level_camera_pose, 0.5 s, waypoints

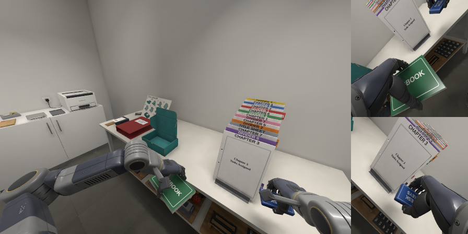R 349 436 265, 8 98 19, 38 -21 90, 51, tips 15 19 124, 21 85 126, 4 84 125, -13 85 121, -28 84 110. L -12 440 326, 0 100 0, -78 0 -62, 96, tips 15 16 121, 21 -111 122, 4 -109 124, -12 -109 121, -28 -102 103. Base. Head 16 23. Camera 1405, 0 39 92, 100 0 0
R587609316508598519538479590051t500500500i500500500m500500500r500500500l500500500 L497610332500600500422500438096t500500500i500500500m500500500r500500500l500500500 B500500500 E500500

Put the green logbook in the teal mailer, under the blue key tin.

R588609316508598519538479590036t500523494i500495500m502484497r500496500 L498610331500600500422500438096t499469505i499516505m500510502r500506502 B508531489
